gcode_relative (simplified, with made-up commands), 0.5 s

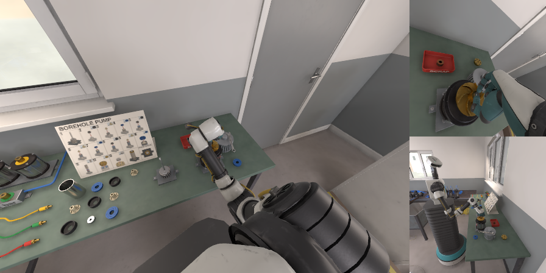R 439 -359 172, 1 1 -100, 63 -77 -1, 1, tips 19 36 106, 20 60 107, 6 45 62, -10 42 56, -22 42 51. Base. Head -35 45. Camera 61 -49 717, 57 -40 -71, -57 -82 0

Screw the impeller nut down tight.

G91 G1 X1.6 Y-2.8 Z-0.8 A-0.2 B-0.2 C40.5 S7.0
M100 (thumb) 0.0 -5.3 1.3
M100 (index) 0.5 4.9 0.8
M100 (middle) 0.0 -1.1 1.0
M100 (ring) -0.2 -1.1 -0.1
M100 (little) -0.6 -0.6 0.9
